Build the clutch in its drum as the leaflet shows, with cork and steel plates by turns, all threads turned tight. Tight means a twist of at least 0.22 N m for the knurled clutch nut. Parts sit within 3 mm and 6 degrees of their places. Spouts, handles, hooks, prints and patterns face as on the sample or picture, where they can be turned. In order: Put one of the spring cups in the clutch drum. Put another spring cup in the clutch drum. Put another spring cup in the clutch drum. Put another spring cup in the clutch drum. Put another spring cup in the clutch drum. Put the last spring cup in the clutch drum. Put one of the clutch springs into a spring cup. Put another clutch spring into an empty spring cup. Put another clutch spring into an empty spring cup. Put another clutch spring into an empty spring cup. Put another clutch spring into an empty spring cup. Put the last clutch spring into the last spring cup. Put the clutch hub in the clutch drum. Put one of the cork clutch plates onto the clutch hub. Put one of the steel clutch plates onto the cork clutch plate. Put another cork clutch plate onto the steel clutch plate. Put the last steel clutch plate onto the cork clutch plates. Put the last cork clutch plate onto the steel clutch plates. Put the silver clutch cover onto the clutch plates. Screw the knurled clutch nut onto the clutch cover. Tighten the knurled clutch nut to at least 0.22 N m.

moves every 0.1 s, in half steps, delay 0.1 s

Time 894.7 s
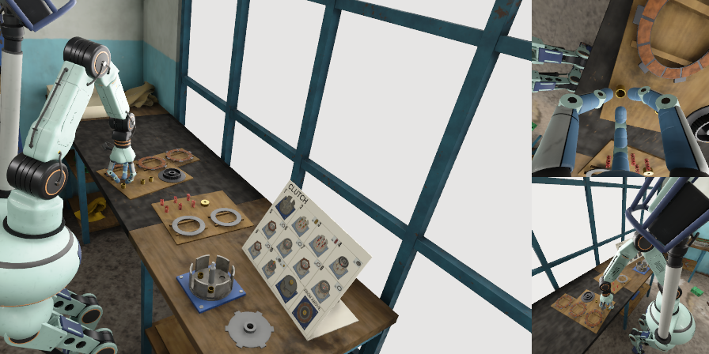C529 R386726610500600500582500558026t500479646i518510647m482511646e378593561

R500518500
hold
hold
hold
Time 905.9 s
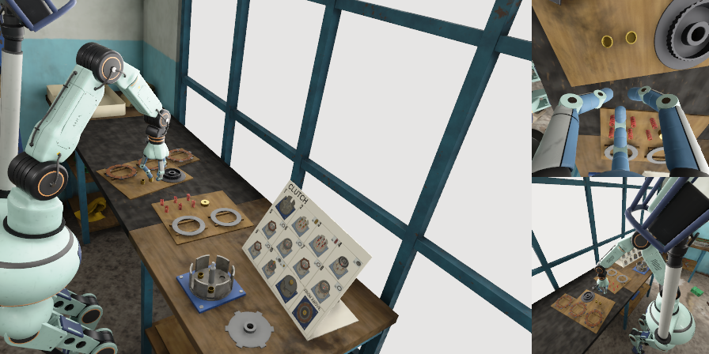C529 R416716616500600499599500512026t500479646i518510647m482510646e388595558

R461516581502506501500
R469518563
R481524535501502498500
R492520514
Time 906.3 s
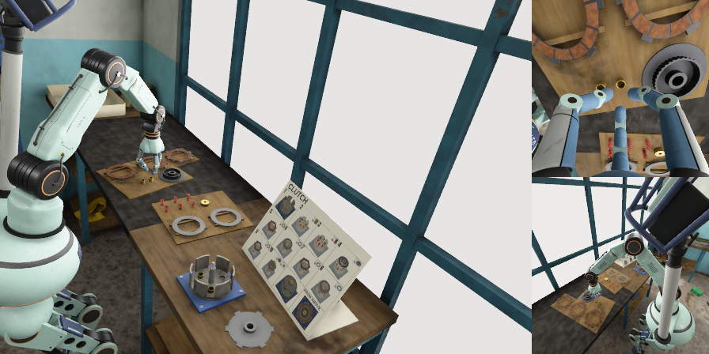C529 R409719629500600499600500510026t500479646i518510647m482510646e387600566

R499510506502500501500
hold
hold
hold
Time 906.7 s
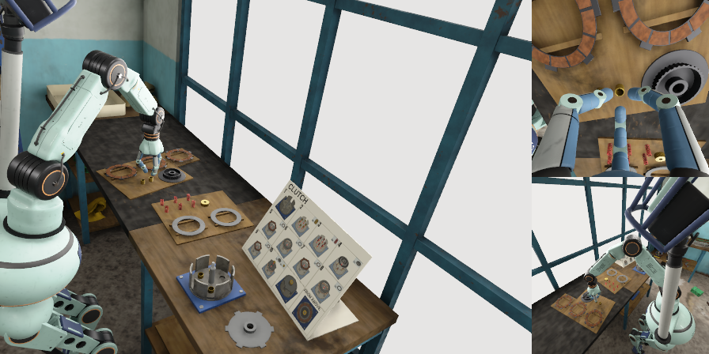C529 R409721631500600500600500509026t500479646i518510647m482510646e387602568

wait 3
R499518497
R500534496
R501536498
R502528501
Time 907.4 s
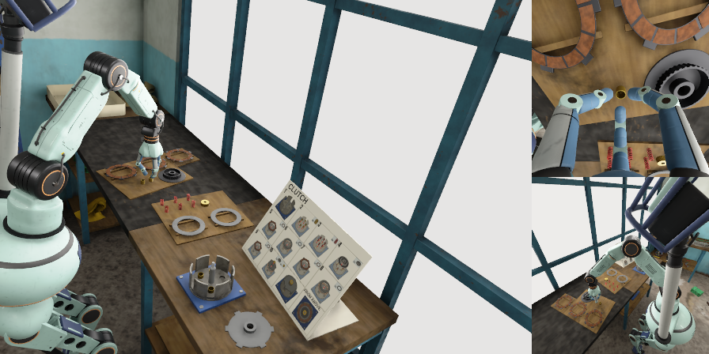C529 R409725630500600500600500509026t500479646i518510647m482510646e387603569

R500518500
hold
hold
hold
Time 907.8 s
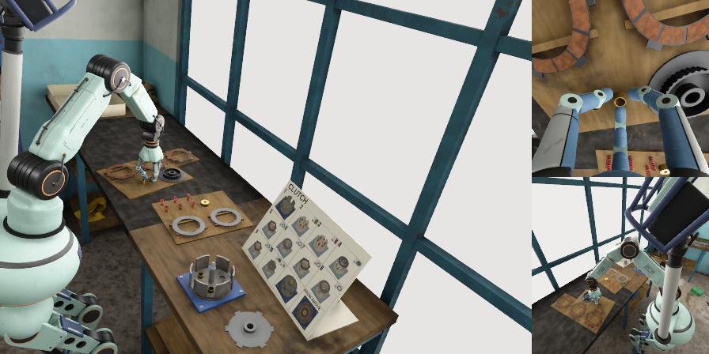C529 R409729630500600500600500509026t500479646i518510647m482510646e388605571

Rt500504500i496498500m504498500
hold
Rt500504500i496498500m504498500
Ri497499499m502499499
Rt500505498i493496497m507496497
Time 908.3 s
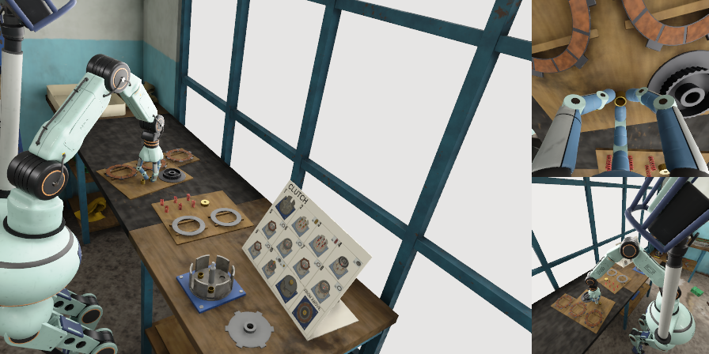C529 R409729630500600500600500509017t500483646i515508647m486508647e388605571

Rt500501499i498499499m502499499
Rt500505498i493496497m507496497
Rt500509496i489493494m511494494
Rt500510495i488493493m513493493
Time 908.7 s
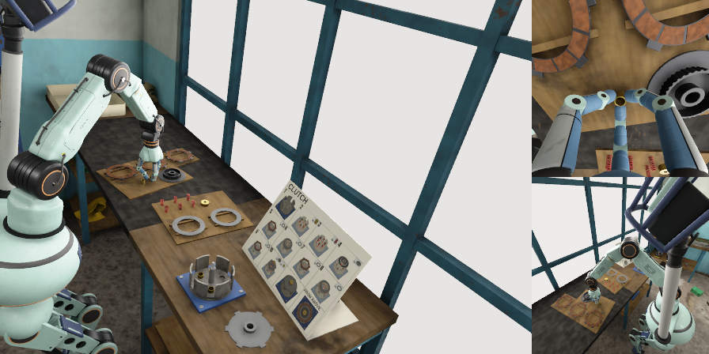C529 R409729630500600500600500509014t500485646i513508646m487507646e388605571

Rt500509496
hold
hold
R501488498
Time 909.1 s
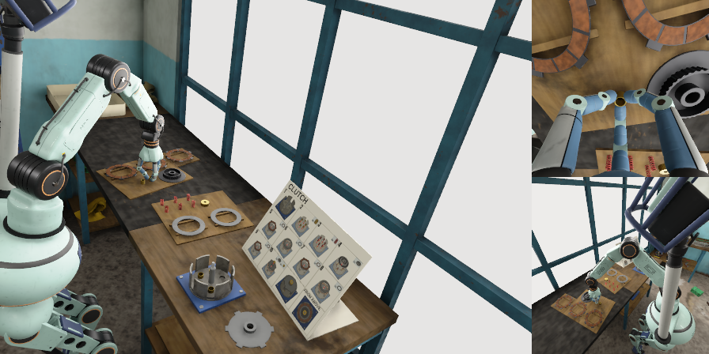C529 R409729630500600500600500509012t500485646i512507645m488507646e388605571

R504468493
R516458475500502500500
R537464445500504500500
R552476421500506500500
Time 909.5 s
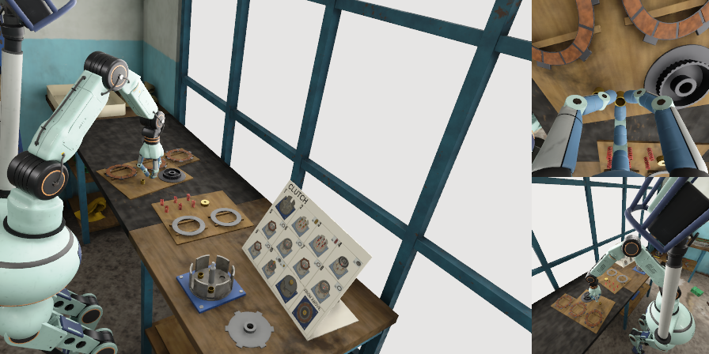C529 R410723628500600500600500509012t500485646i512507645m488507646e388602567

R560482410500508500500
R560488410498510499500
R559488407497510501500
R559490407499510502500
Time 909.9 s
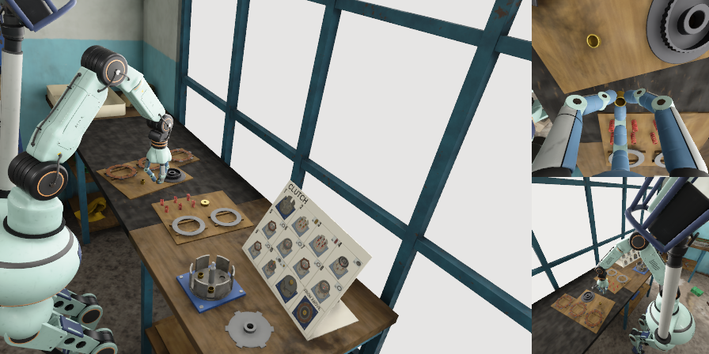C529 R423719609500600501600500503012t500485646i512507645m488507646e391595556

R561490408498510499500
R561490408498510499500
R561488408498510499500
R561488408498512499500
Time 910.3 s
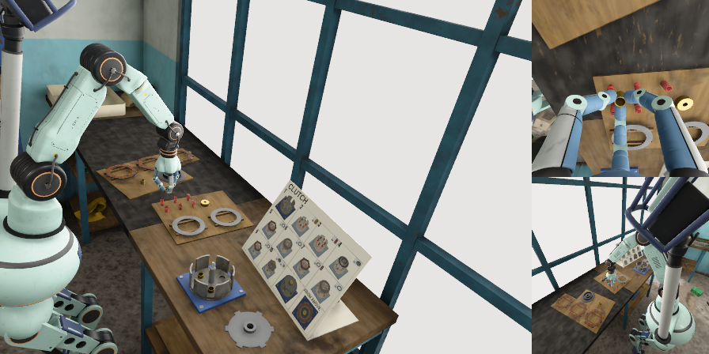C529 R436717588500600501600500495012t500485646i512507645m488507646e394591545

R560490410498512499500
R560490410498512499500
R560488410498512499500
R561488408498512499500
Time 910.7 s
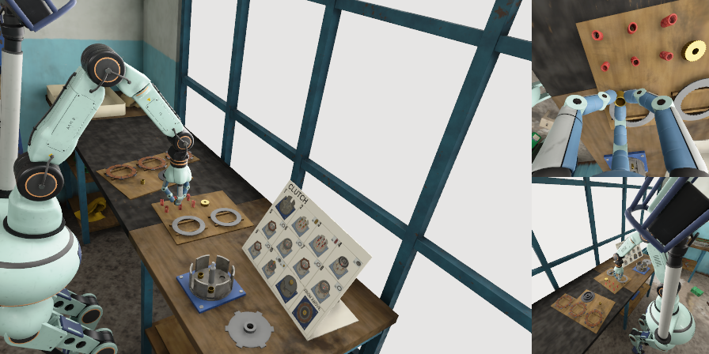C529 R451714565500600500599500485012t500485646i512507645m488507646e398589535

R561490408500512500500
R561490408500512500500
R560490410498512499500
R559490411498512499500
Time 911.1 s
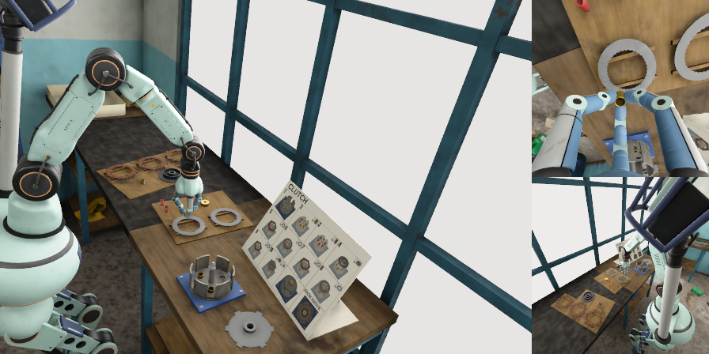C529 R463712547500600501597501477012t500485646i512507645m488507646e401590530

R563490409498512499500
R561488408498510499500
R561490408498510499500i490493494
R560490410498510499500
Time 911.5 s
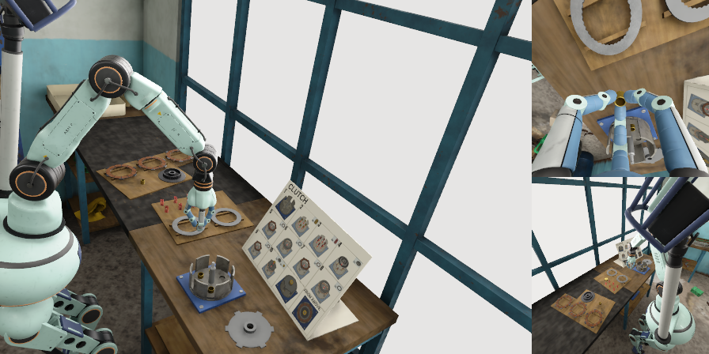C529 R477709524500600501595500468012t500485646i512507645m488507646e410594521

R561490408498510499500
R564490407498510499500
R562494411498508499500
R555508419498506499500
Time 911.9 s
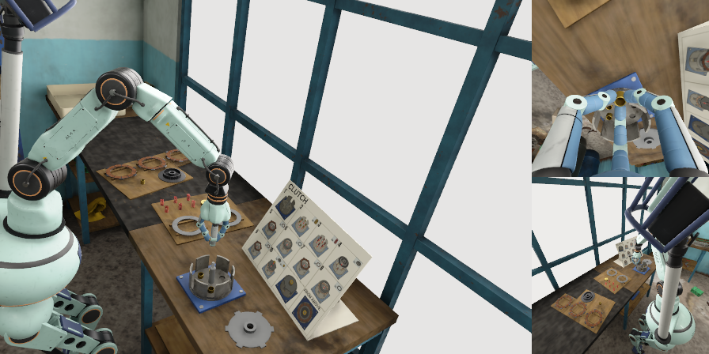C529 R491707504500600500592500461012t500485646i512507645m488507645e419600513

R544530431500506500500
R529544454
R513544480
R502532496
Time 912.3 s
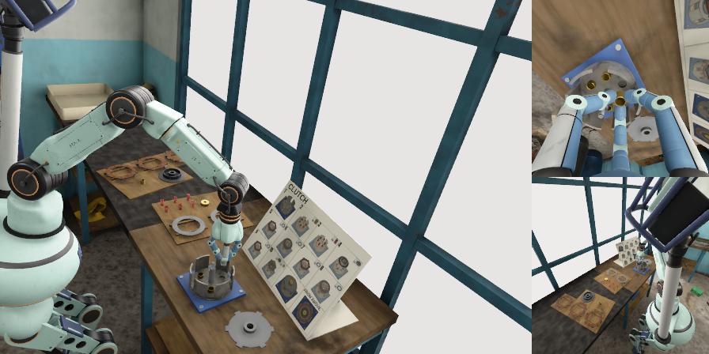C529 R499712492499600501591501458012t500485646i512507645m488507645e425607508

R499514502
hold
hold
hold
hold
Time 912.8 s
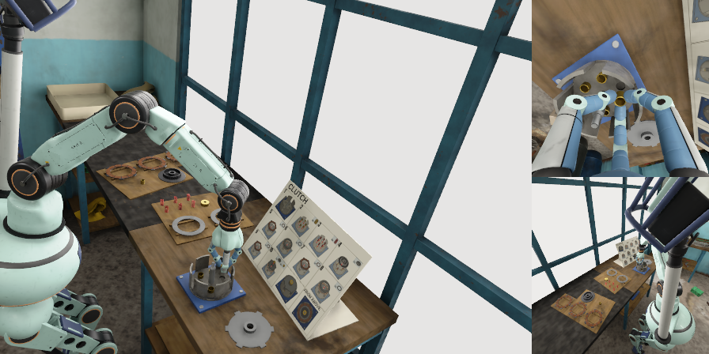C529 R499716491500600500591500458012t500485646i512507645m488507645e427608508

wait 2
R500518500
R500536500
R500538500
R500526500
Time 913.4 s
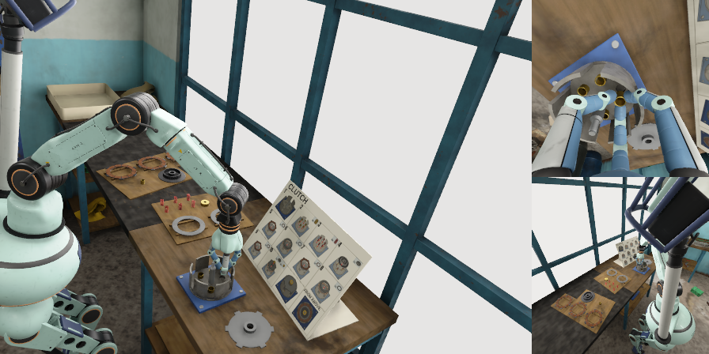C529 R499722491500600500591500458012t500485646i512507645m488507645e429611507

R500518500
R500514500
R502512501
R500510500
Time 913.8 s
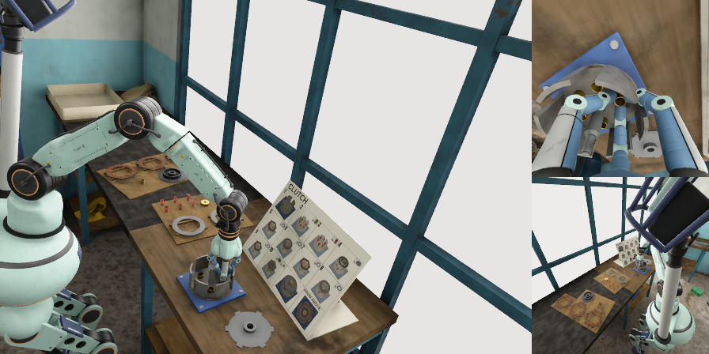C529 R499725491500600500591500458012t500485646i512507645m488507645e430612507

R500504500
hold
hold
Rt500504498i495497498m506497497
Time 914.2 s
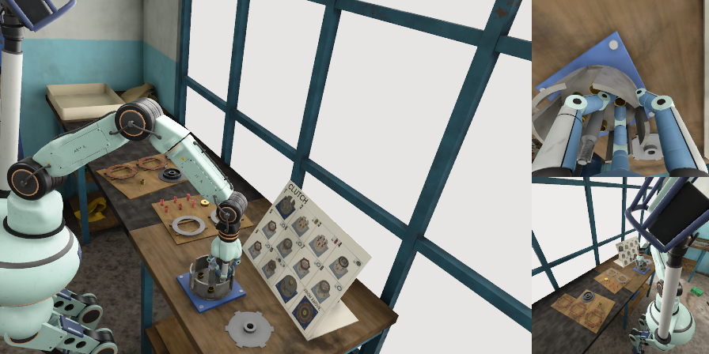C529 R499726491500600500591500458012t500485646i512507645m488507645e431613507

Rt500501500i499500500m501500500
Rt500498500i502501500m498501500
Rt500496500i503502500m497502500
hold
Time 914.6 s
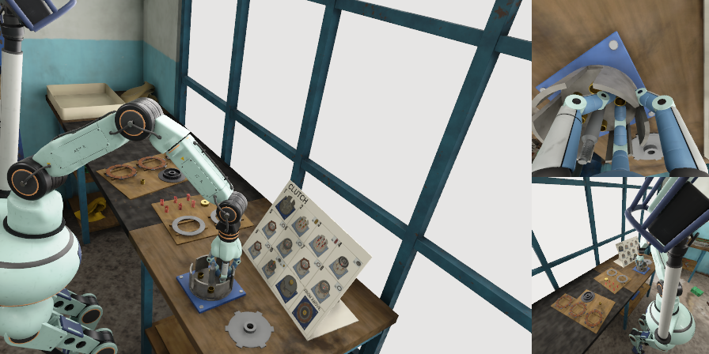C529 R499726491500600500591500458017t500483646i514508646m486508646e431613507

Rt500498500m498501500
Rt500499500i502501500m498501500
Rt500499500m498501500
Ri502501501m498501501
Rt500499501
hold
Rm499501500
R500490500
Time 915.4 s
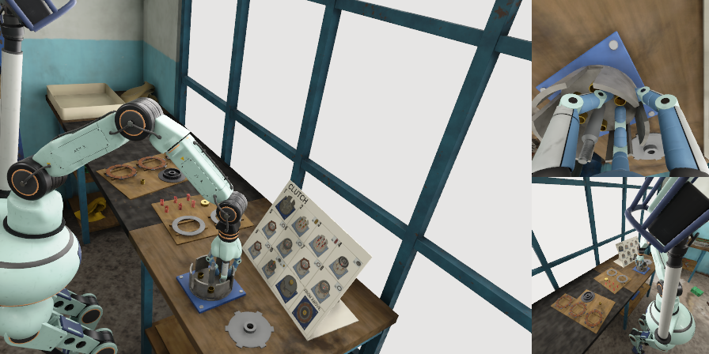C529 R499726491500600500591500458024t500479647i517510647m482510647e431613507

R500468500i501501500
R499442502
R495420504
R483420523500502500500
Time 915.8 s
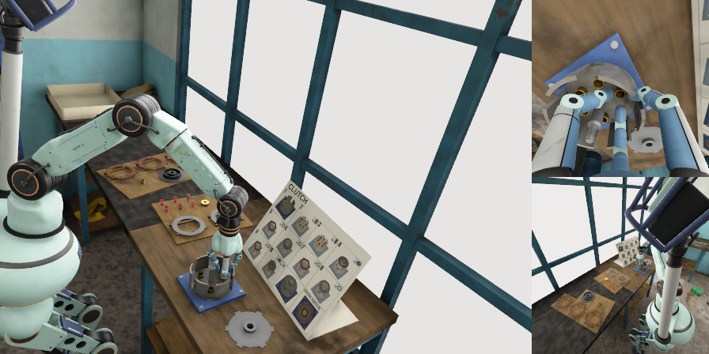C529 R499719491500600500591500458026t500479647i518511647m482511646e428610507

R462438550500506500500
R446462571500508500500
R439486583500508500500
R437502587499508502500
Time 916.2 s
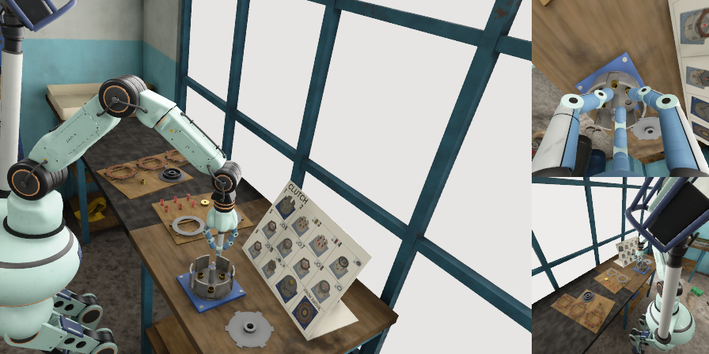C529 R492706501501600500589499455026t500479647i518511647m482511646e417599513

R436508586499508502500
R436508586502510501500
R437508584502510501500
R437508584502510501500
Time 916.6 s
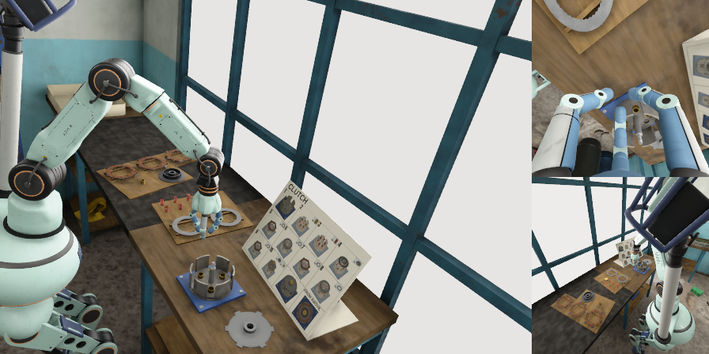C529 R476707522501600500585499448026t500479647i518511647m482511646e406591523

R437510584500510500500
R437508584500510500500
R437508584501512503500
R437508584501512503500
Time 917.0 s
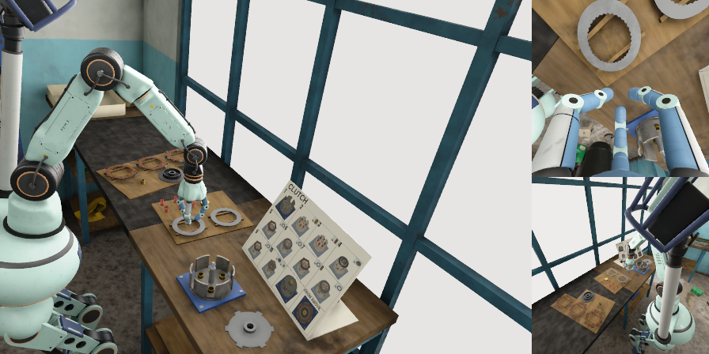C529 R464709539501600499582499442026t500479647i518511647m482511646e399588527

R437508584502512501500
R437508584502512501500
R438508585502510501500
R438508585502510501500
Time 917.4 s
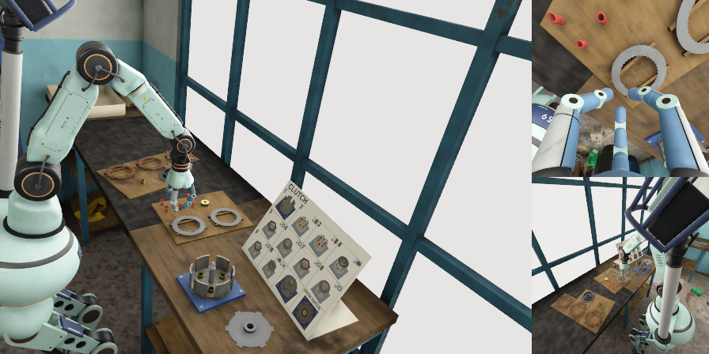C529 R450710558500600499576499435026t500479647i518511647m482511646e394587532

R438508585500512500500
R436508586500512500500
R437510584502512501500
R437510584502512501500
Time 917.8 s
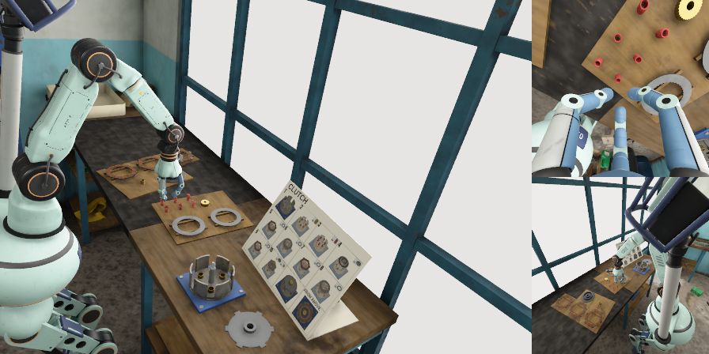C529 R436712577501600499570499429026t500479647i518511647m482511646e390587538

R436508586502510501500
R437508587502510501500
R437508587502510501500
R438510585502508501500
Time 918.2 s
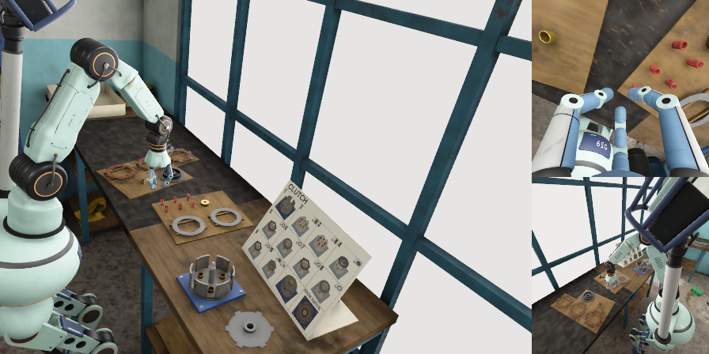C529 R422714596500600499564499424026t500479647i518511647m482511646e388589546

R438508585502508501500
R440510581502508501500
R444512574500506500500
R456518556500504500500
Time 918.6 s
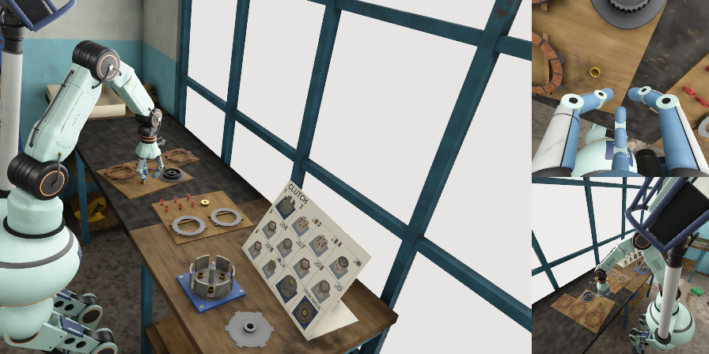C529 R407717616500600499559499419026t500479647i518511647m482511646e384594559

R475524534502502501500
R490520515
hold
hold
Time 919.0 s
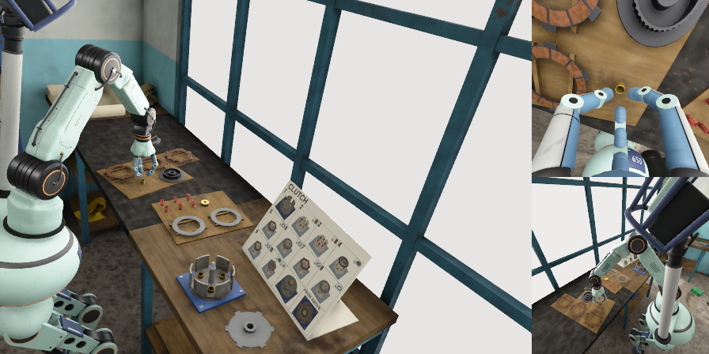C529 R402721623500600499558499418026t500479647i518511647m482511646e384597564

R500500500
hold
hold
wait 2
R500518500
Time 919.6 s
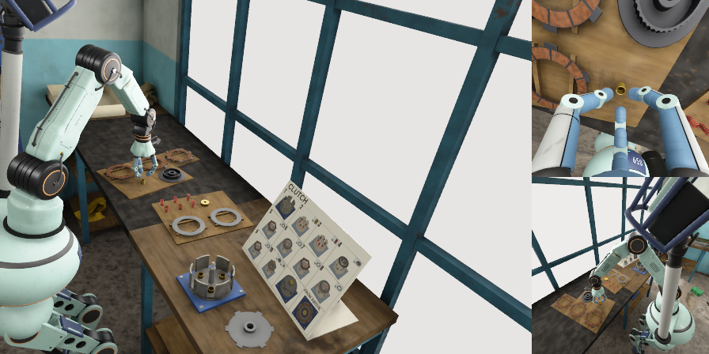C529 R402721623500600500558500418026t500479647i518511647m482511646e384597564

R502536501
R502540501
R500532500
R499518497
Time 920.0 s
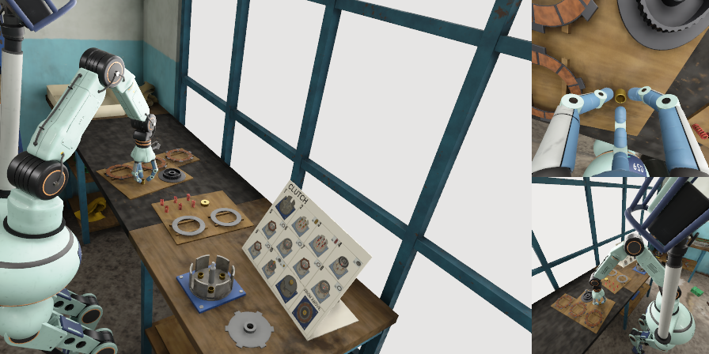C529 R402728623500600500558500418026t500479647i518511647m482511646e385600567

R500506500
hold
R500500500
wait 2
Rt500506500i496497500m504498500
hold
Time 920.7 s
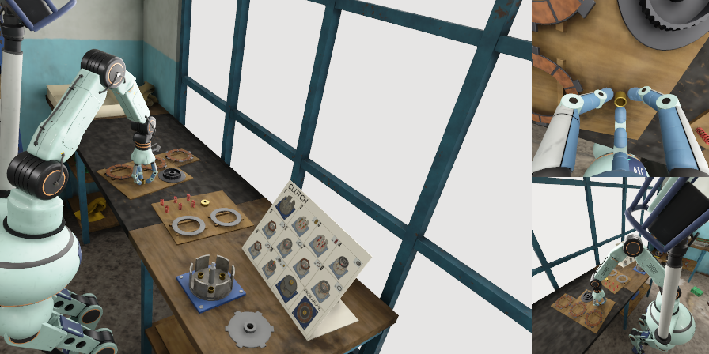C529 R402729623500600500558500418026t500480647i518511647m482511646e386601568

Ri496497500m504498500
Rt500502499i498499499m502499499
Rt500505497i493496497m506496497
Rt500506497i493496496m507496496
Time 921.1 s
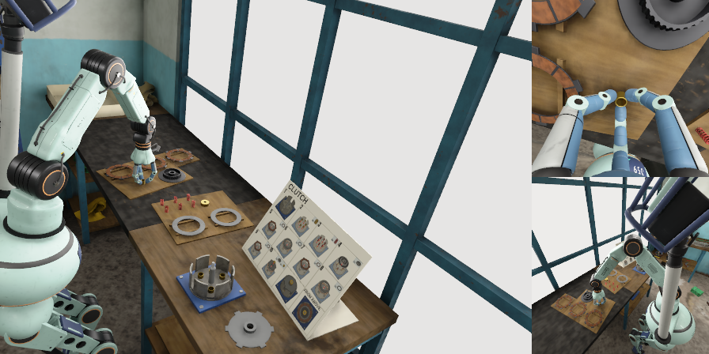C529 R402729623500600500558500418015t500486646i514508646m486509646e386601568

Rt500506498i493496497m507495497
Rt500507497i492495496m509495496
R501488498i491495496
R505468496i492495496
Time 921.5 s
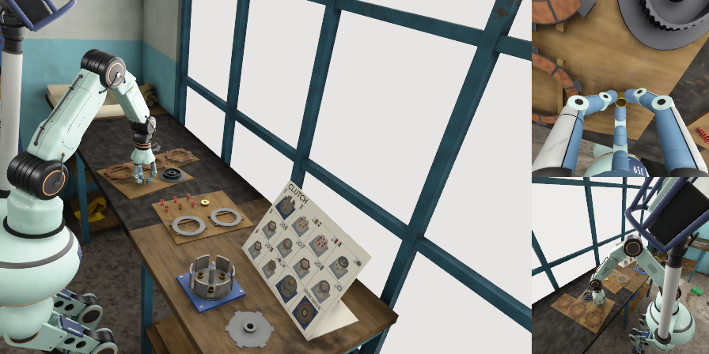C529 R402729623500600500558500418013t500487646i513507646m486508646e386601568

R518458475500502500500m508496496
R537464445500504500500t500506497i493496496
R552472424500506500500t500505498m507496497
R560480414500508500500i493496497
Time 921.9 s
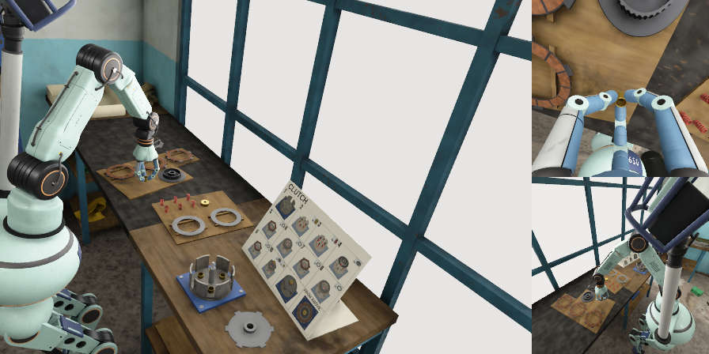C529 R410720612500600500556500417013t500487646i513507646m486508646e386594557

R561486412500508500500t500506497i493496496m508496496
R563488413498508499500
R564488412498510499500
R562486411498510499500
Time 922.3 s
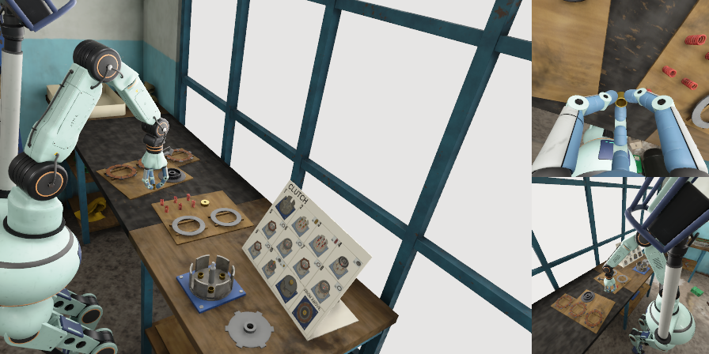C529 R421718596500600501551501414013t500487646i513508646m486508646e388590549

R563486409498510499500i492495496m509495496
R563488409498510499500t500507497i491495495m509495495
R563488413498510499500m510495495
R563488413498510499500
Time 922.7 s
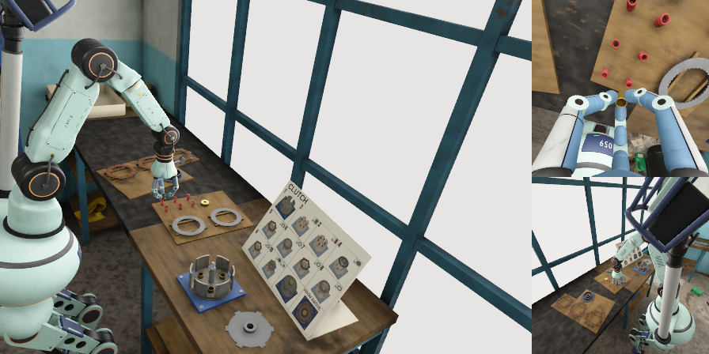C529 R437715573500600501543500410013t500487646i513507646m487508646e391587537

R564488412498512499500
R561488412498512499500
R562488411498512499500
R563488413498510499500
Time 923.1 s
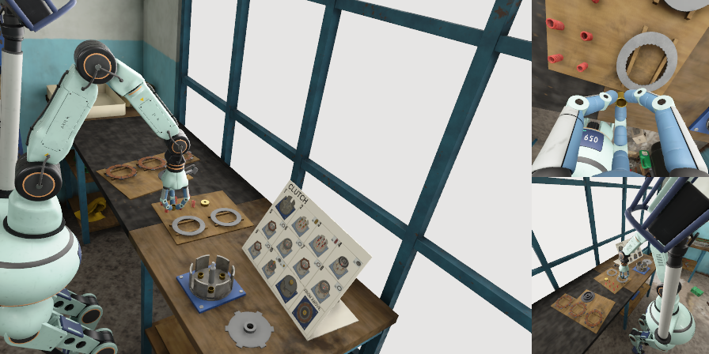C529 R449712556500600500536500407013t500487646i513508645m487508646e393586532

R563488413499510502500t500506497i492495496m509495495
R564486412500512500500
R564488412498512499500
R562488411498510499500
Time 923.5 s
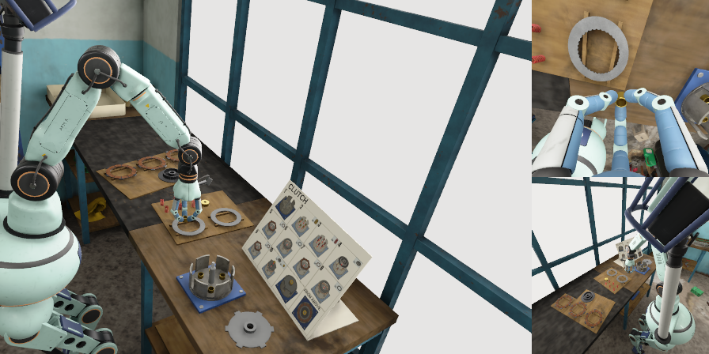C529 R464709533500600501527501404013t500487646i513507646m487508646e400588525

R563488413498510499500
R563488413498510499500
R564488412498510499500
R564488412498510499500
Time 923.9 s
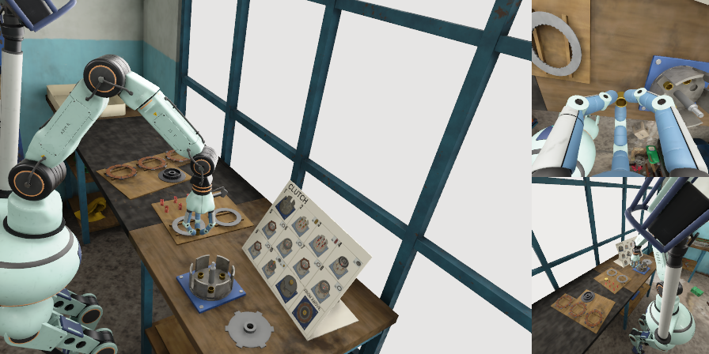C529 R478706514500600501519501402013t500487646i513507646m487508646e408592519

R561488412498510499500
R562488411498508499500
R565492410498508499500
R564500412498508499500
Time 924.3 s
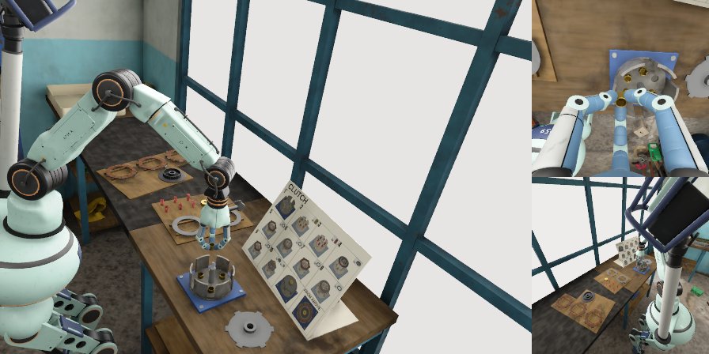C529 R492704494500600500513500401013t500487646i513507646m487508646e418599510

R553520426498506499500
R537550447
R519560474
R507552490501502498500
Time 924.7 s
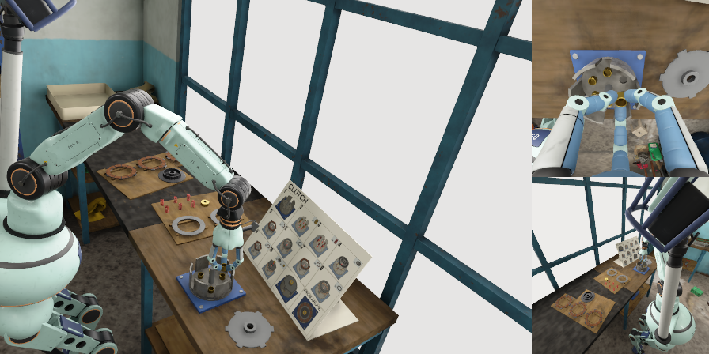C529 R500711482499600500510500400013t500487646i513507646m487508646e425607504

R501534498
hold
R499502502
hold
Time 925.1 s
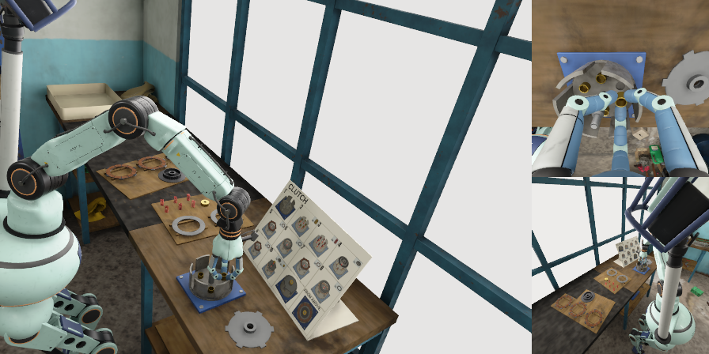C529 R500717481500600500509500400013t500487646i513507646m487508646e428610503

hold
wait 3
R500518500
R499536502
R499538502
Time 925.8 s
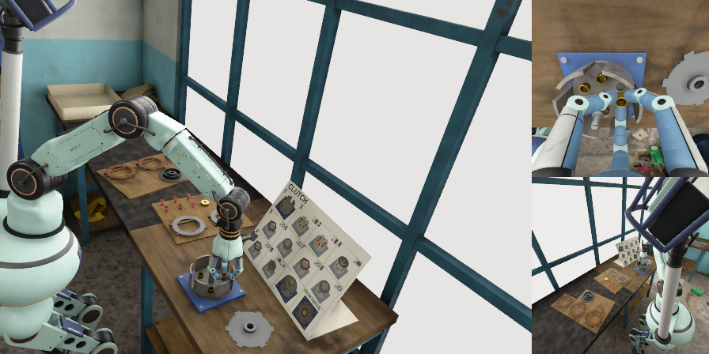C529 R500719482500600500509500400013t500487646i513507646m487508646e429612503

R500526500
R500518500
R500514500
R500512500
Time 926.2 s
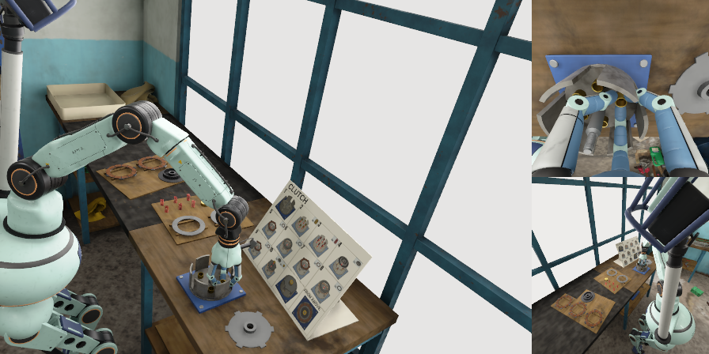C529 R500725482500600500509500400013t500487646i513507646m487508646e431614502

R500510500
hold
hold
hold
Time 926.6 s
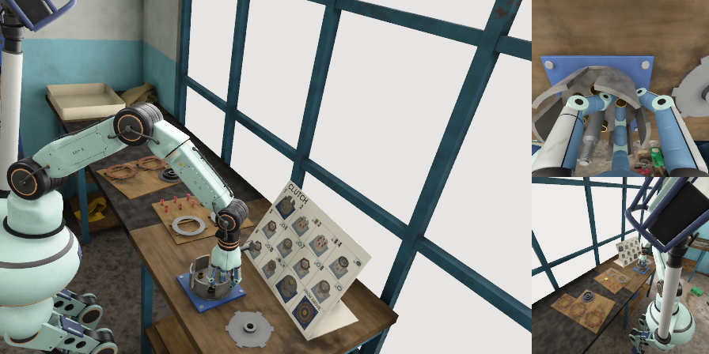C529 R500726482500600500509500400013t500487646i513507646m487508646e431615502

Rt500504499i495497498m505498498
Rt500501500i499500500m501500500
Rt500498500i502501500m498501500
Rt500495500i504502500m497502500
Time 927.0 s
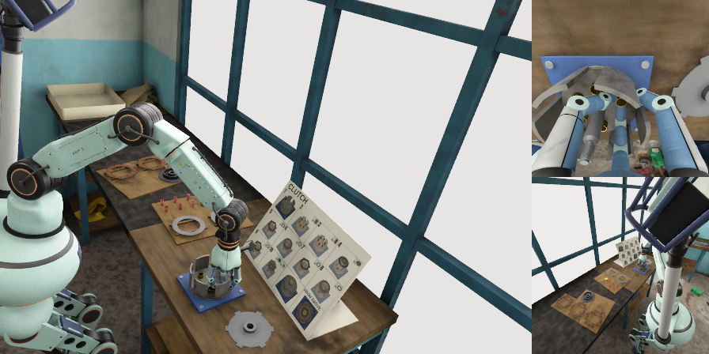C529 R500726482500600500509500400015t500486646i514508646m486509646e431614502

Rm497502500
Ri502501500
Ri500500499
Ri499500500m497502501
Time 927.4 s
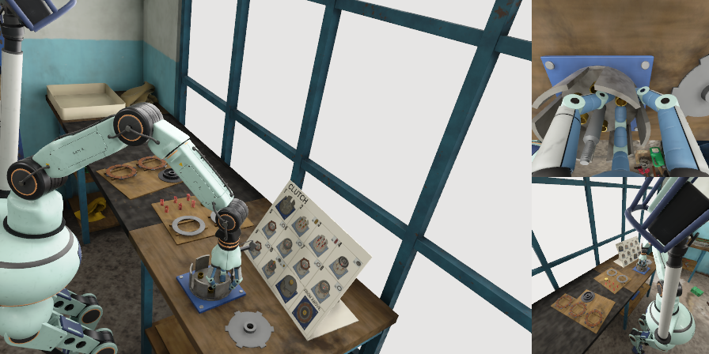C529 R500726482500600500509500400021t500482646i517510646m485509645e431614502

Rm496502501
hold
Rm496502501
Rm495502501
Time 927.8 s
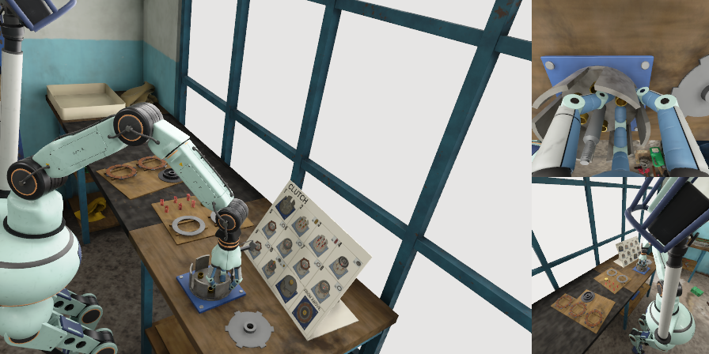C529 R500726482500600500509500400021t500482646i516510646m484509645e431615502

R500490500m495503501
R500468500
R500440500t500499500i501500500m499501501
R499416502t500498500m502499500
